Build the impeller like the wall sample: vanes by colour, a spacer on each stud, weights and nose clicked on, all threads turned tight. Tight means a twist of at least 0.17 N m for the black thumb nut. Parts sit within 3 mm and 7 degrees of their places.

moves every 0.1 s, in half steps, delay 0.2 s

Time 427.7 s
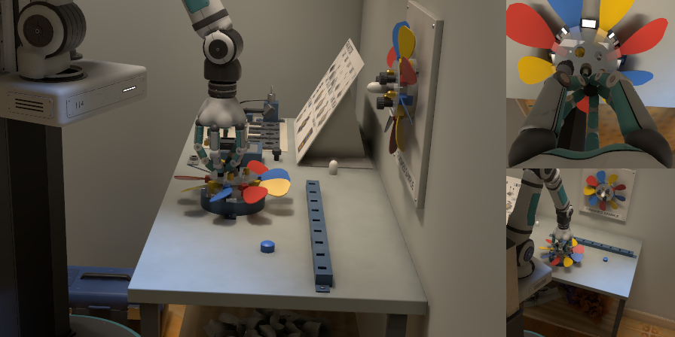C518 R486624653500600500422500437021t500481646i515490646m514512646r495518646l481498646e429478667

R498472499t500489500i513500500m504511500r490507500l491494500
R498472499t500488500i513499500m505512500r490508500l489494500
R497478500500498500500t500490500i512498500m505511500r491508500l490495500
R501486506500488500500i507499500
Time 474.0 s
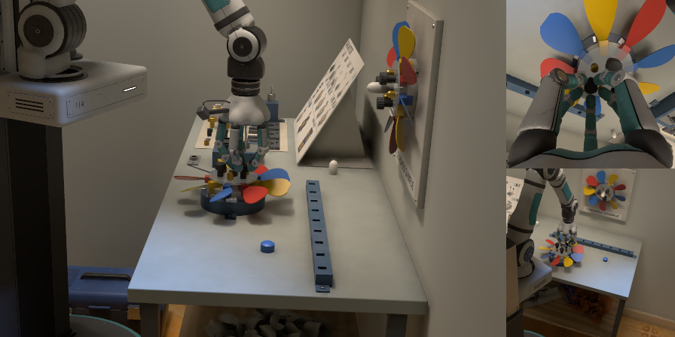C518 R498623650500600500524500597028t500477647i521493646m513517646r487518647l479493647e435481665

hold
Rm501500500
hold
R497498500t500502500i499500500m500498500r501498500l502501500
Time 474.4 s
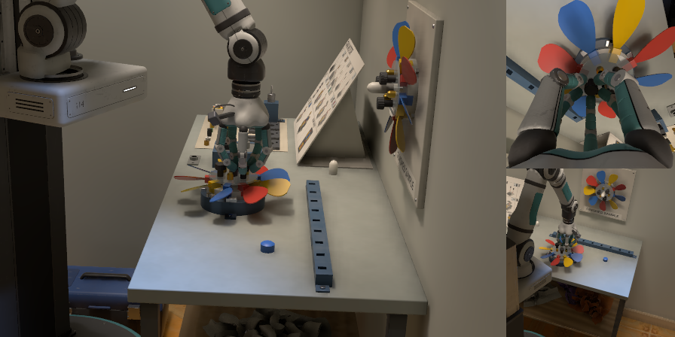C518 R498624650500600500506500600028t500477647i521493646m512518646r487518647l479493647e436481665

R497500500500504500500t500505500i496501500m498496500r503496500l505502500
R497500500500512500500m498496500r503496500l505502500
R498500499500532500500t500505500i496502500m498496500r503495500l506502500
R498502499500556500500t500505500i496502500r500500499l501500499
R498502499500580500500t500501499i499501499m499498499r501497498l503501498
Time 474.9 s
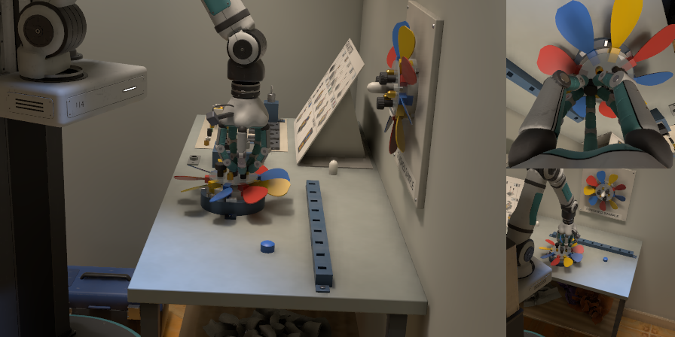C518 R498624650500600500513500599021t500482647i518494647m511515647r489515647l482494647e436481665

R498502499500598500500t500506496i490503494m493491494r507489493l512503493
R498502499501604498500t500513492i482506488m488484488r512482488l520506488
R498500499501606498500t500517490i477508485m485480484r514479485l524507484
R498498499500606500500m485481485l523508485
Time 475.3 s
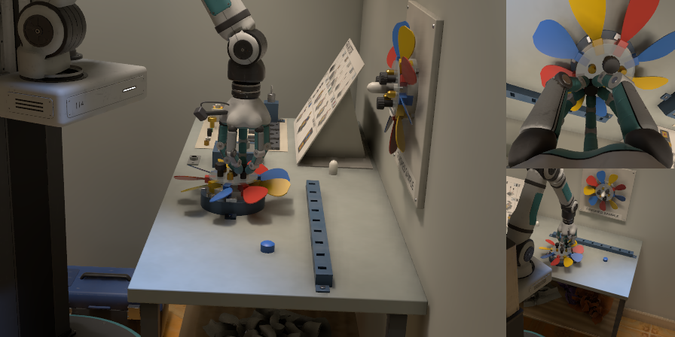C518 R498624650500600500569500573018t500483646i516494646m511514646r491514646l484495646e436481665

R498500499500606500500i480510486m484482485l523506485
R498500499498606499500i479509486
R498498499498606499500
R498498499500606500500
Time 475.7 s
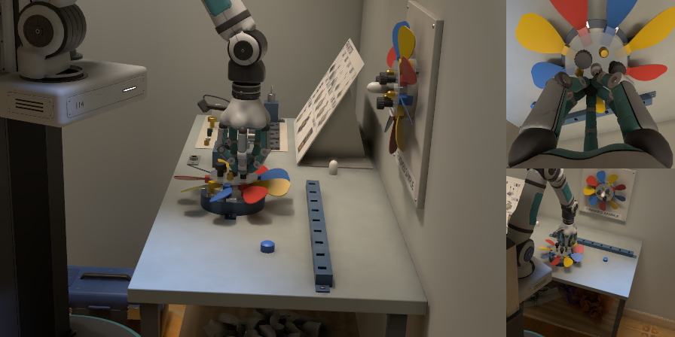C518 R498624650500600500600500503017t500484646i516494646m511513646r491514646l485495646e436482665

R498500499501606498500
R498500499501606498500
R497498498500606500500
R497498498500606500500
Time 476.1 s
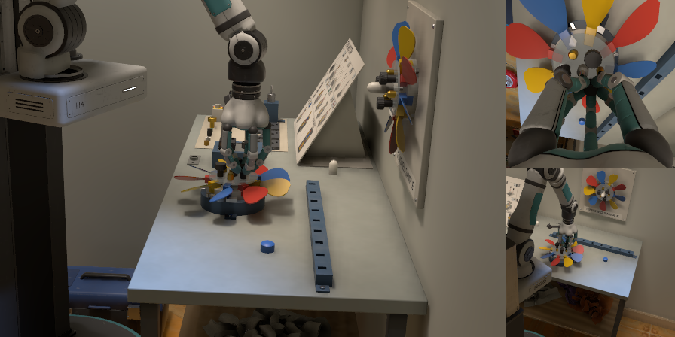C518 R498624650500600500572500431017t500484646i516494646m510513646r491514646l485495646e436482665

R498500499500606500500
R497500498500606500500
R497500498500606500500
R497500498500606500500
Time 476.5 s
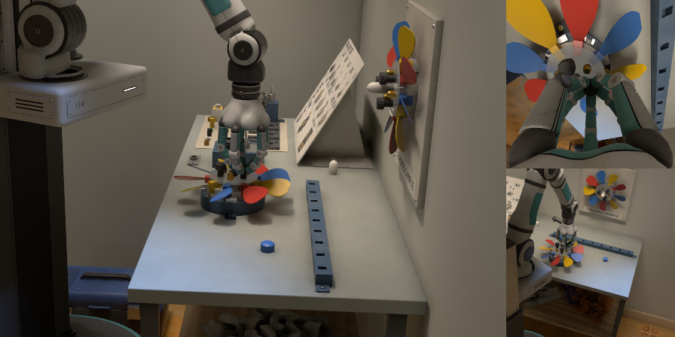C518 R498624651499600500491500400017t500484646i516494646m510513646r491513646l485495646e437482665

R497500498498606499500
R497500498498604499500i479513485m482484485r510479486l523500487
R497500498498592499500
R497500498500572500500i480515485m480485485r508478486l523499486
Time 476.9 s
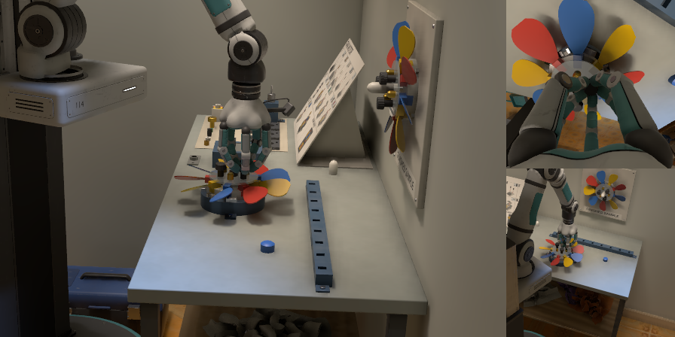C518 R498624651500600500430500428017t500484646i515491646m513512646r494515646l485498646e436482665

R497500498500540500500
Ri481517485m478487485r506477487l524497487
hold
Rt501516490i481518485m477488485r505477487l524495487
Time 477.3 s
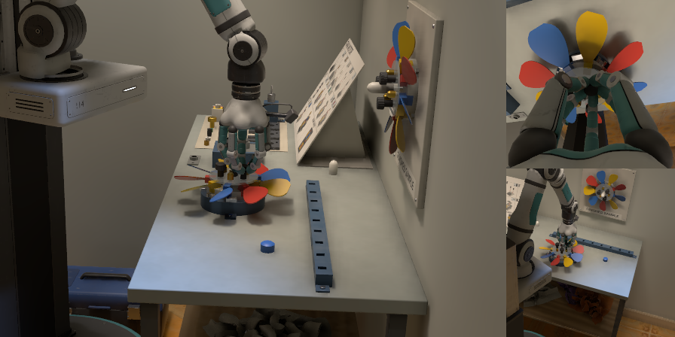C518 R498624651500600500407500463017t500484646i515491646m513511646r495515646l485498646e436482665

Rt500512494i485512490m484490490r505484491l518498491
Rt500503499i496504498m495497498r501495498l505499498
R497502498t500499500i501500500m501500500r500501500l499500500
Rm500501500
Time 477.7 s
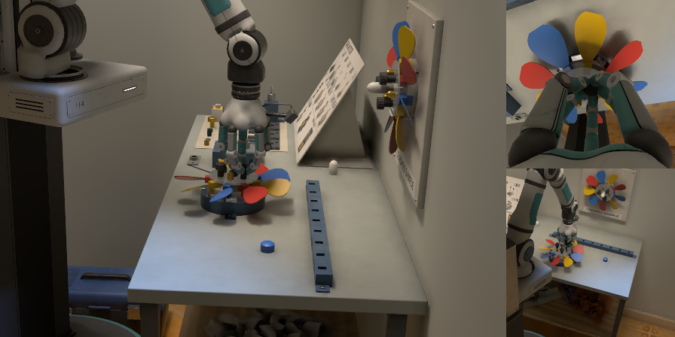C518 R498624651500600500407500463019t500483647i515490646m514511646r494516646l484498647e436482665

R497502498t500500499r499500499
R497498498t500500499i501500499m500501499r499500499l500499499
R497492498t500497500i503500500m502503500r498502500l498498500
R497482498t500493500i509499500m503507500r493506500l493495499
R497474500t500489500i511499501m504510501r491507501l489493500
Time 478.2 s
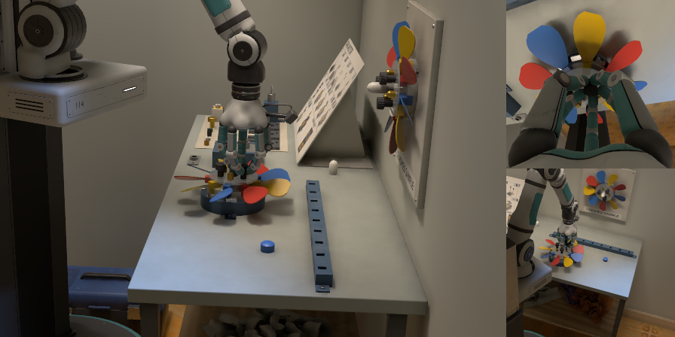C518 R498624650500600500407500464023t500480646i517490646m515513646r493517646l481497647e436481665

R497474500t500489500i512499501m504512501r490508501l488494500
R499480502500498500500t500491500i510499501m504510501r492507501l491496501
R504488505500488500500i506500500
R510494513500472500500t500498500
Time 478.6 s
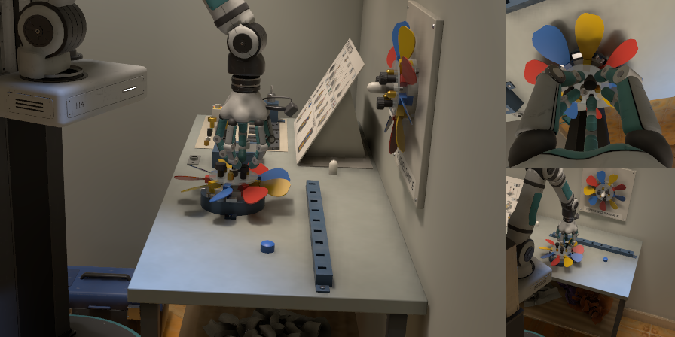C518 R497620650500600500407500464045t500469646i528489646m518523647r483525647l471491646e433480666

R522498524501446498500l499499500
R531498533501426498500
R537498540501412498500
R539498544503406500500
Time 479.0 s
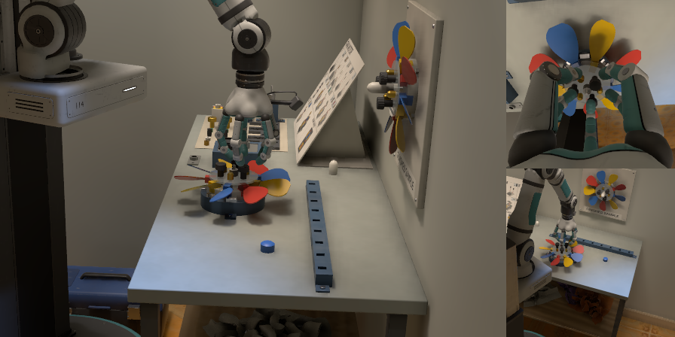C518 R502619654500600500422500438053t500465646i533489646m521528647r480528647l468490647e435481668

R541498543501404498500
R539498541502402497500
R541498543502402497500
R539498544502404497500
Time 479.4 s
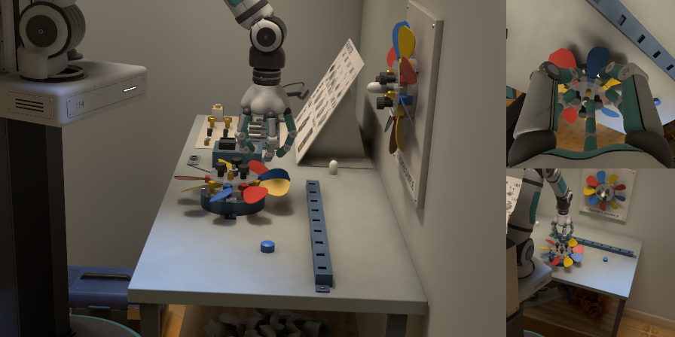C518 R510619664500600501480501402053t500465646i533489646m521528647r480528647l467489647e440483671

R539498544502404497500
R541498543502404497500
R542498544501402496500
R541498543501402496500
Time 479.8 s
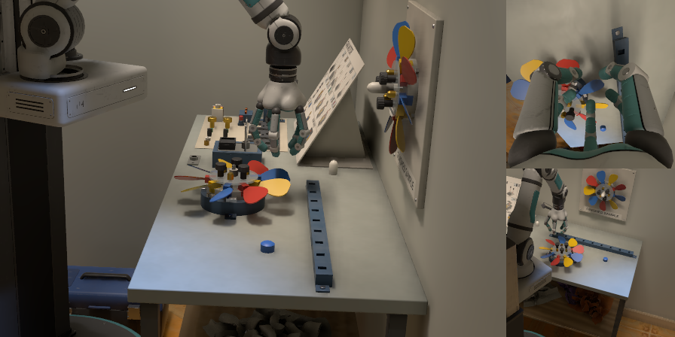C518 R520619674500600503551502414053t500465646i533489646m521528647r480528647l467489647e446487674

R541498543501404496500
R541498543501404496500
R539498544502402494500
R539498544502402494500
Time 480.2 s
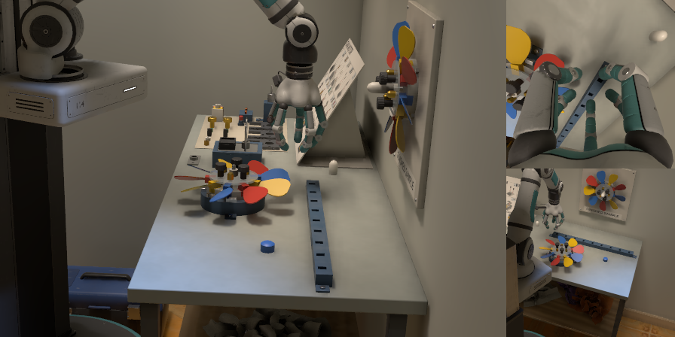C518 R529619683501600503595501470053t500465646i533489646m521528647r480528647l467489647e451491678

R541498543501404496500
R542498544501404496500
R541498543502404494500
R539500541500404493500
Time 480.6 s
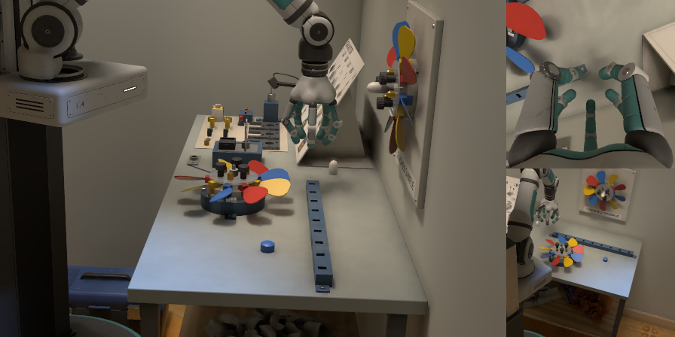C518 R538619693501600505591498541053t500465646i533489646m521528647r480528647l467489647e457497682

R537512540500408493500
R533528537502420494500
R523544527502442494500
R514550515501464496500
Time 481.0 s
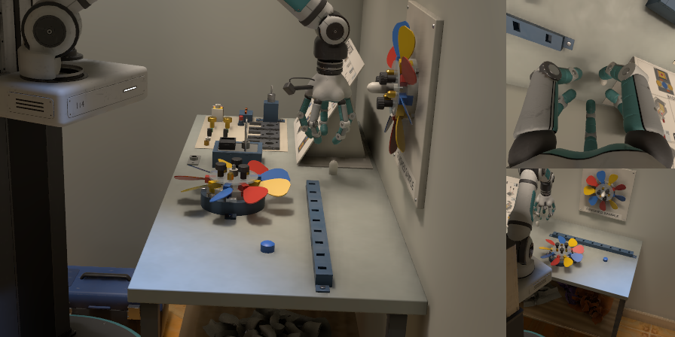C518 R547621703501600506544494590053t500465646i533489646m521528647r480528647l467489647e463504686

R504540505500484497500
R500522500
R497508498
hold
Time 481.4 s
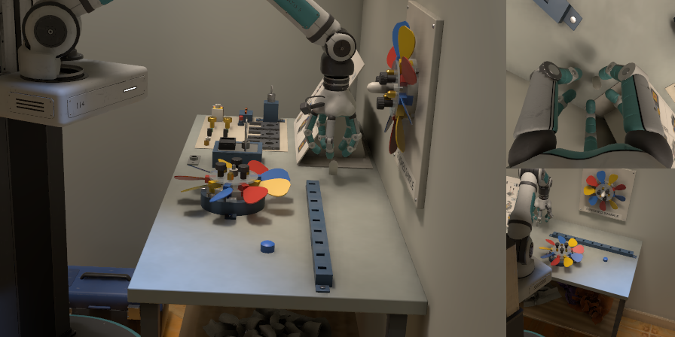C518 R550631706501600507522493597053t500465646i533489646m521528647r480528647l467489647e466510688

hold
R497498500
R502502501
R503512502
R502528504
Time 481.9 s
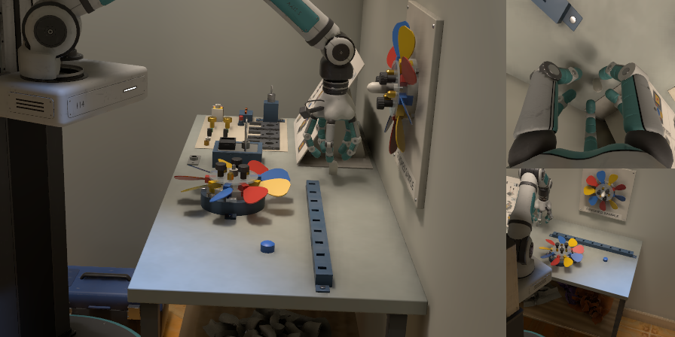C518 R550632706502600507522493597053t500465646i533489646m521528647r480528647l467489647e467510688

R501538506
R501538506
R498534503
R498522503
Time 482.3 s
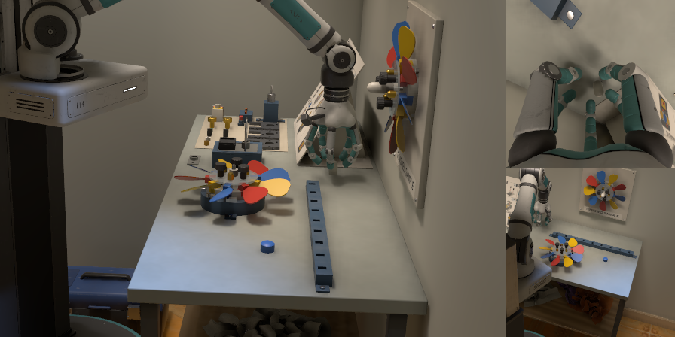C518 R551638707502600507522493597053t500465646i533489646m521528647r480528647l467489647e470515689

R499510502
hold
hold
hold
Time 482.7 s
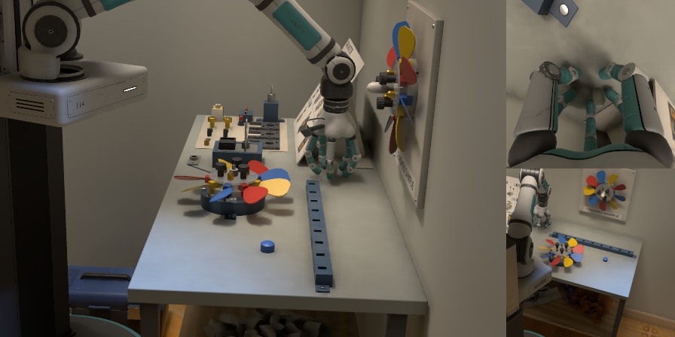C518 R551643707502600507522493597053t500465646i533489646m521528647r480528647l467489647e471518689

Rt500503500i497501500m497497500r503496500l504501500
Rt500505500i496501500m496495500r503495500l505502500
Ri496501500r503495500l505502500
Rt500505500i496501500m497497499r502497499l504501499
Rt500501499i498501499m497497498r503497498
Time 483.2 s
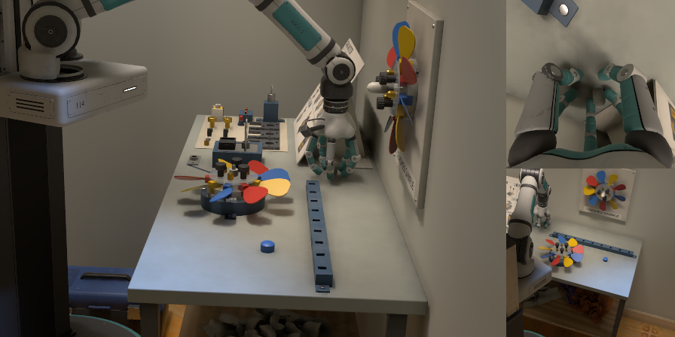C518 R551643707502600507522493597043t500470646i529490646m518524647r482524647l472491647e471517689

Rt500503498i494502497m495494496r505494496l507502497
Rt500506497i490503495m492490495r508490495l511504495
Rt500507497i490503496m492491495r508490495l511504495
Rr508493496l506502497
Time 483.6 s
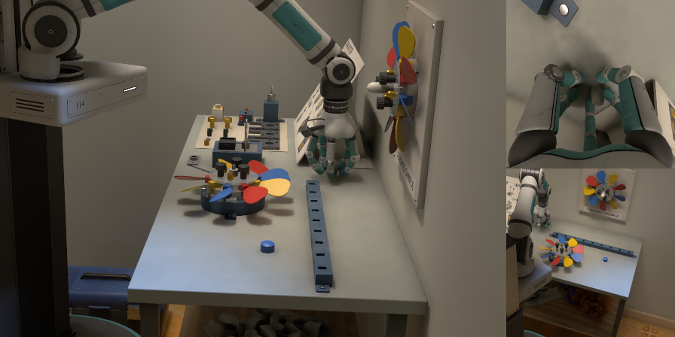C518 R551643707502600507522493597032t500476644i521493643m516517644r484517644l481494643e471517689

Rt500502499i497501499
R497496498
R496496492r507498497
R494496485
